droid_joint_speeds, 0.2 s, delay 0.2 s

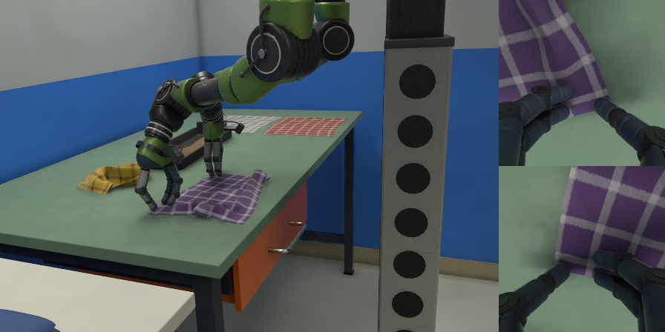R joints -26 -6 85 -38 -93 -68, 383 -146 824, 0 0 -100, -13 99 0, 22, tips 0 -20 146, 12 19 146, -12 19 147. L joints -29 -1 79 -41 -82 -81, 429 113 822, 0 0 -100, 46 89 0, 22, tips 0 21 146, 12 -19 146, -12 -19 147. Torso joints 787. Base. Camera -69 1060 1204, 27 -92 -28, -96 -27 -5

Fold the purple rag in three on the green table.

[0.00, 0.02, -0.03, 0.00, 0.01, 0.00, 0.82, 0.000, 0.000, 0.000, 0.000, 0.000, 0.000, 0.000, 0.000, 0.000, 0.00, 0.01, -0.01, 0.00, 0.00, 0.00, 0.82, 0.000, 0.000, 0.000, 0.000, 0.000, 0.000, 0.000, 0.000, 0.000, -0.001, 0.000, 0.000, 0.00]
